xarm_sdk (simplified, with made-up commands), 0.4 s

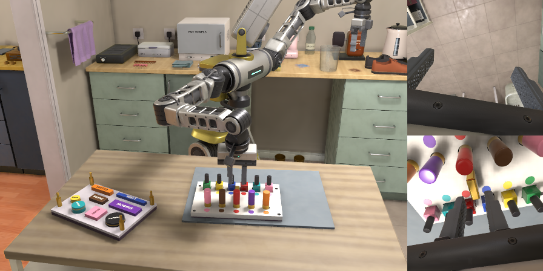R 364 -514 90, -9 14 -99, -85 -53 0, 27. L 381 398 326, 0 0 -100, 0 100 0, 110. Base. Camera 964 -1427 738, -57 71 -42, 79 61 -2
right.set_servo_cartesian([364.2, -514.4, 90.1, 179.8, 9.8, -58.3])
right.set_gripper_position(209)
left.set_servo_cartesian([381.1, 398.0, 326.0, 180.0, 0.0, -179.9])
left.set_gripper_position(850)
base.move(0.0, 0.0, 0.0)

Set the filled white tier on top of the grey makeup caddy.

right.set_servo_cartesian([364.7, -513.4, 81.7, 180.2, 10.4, -58.3])
left.set_servo_cartesian([380.9, 397.9, 326.1, 180.0, 0.1, -179.9])
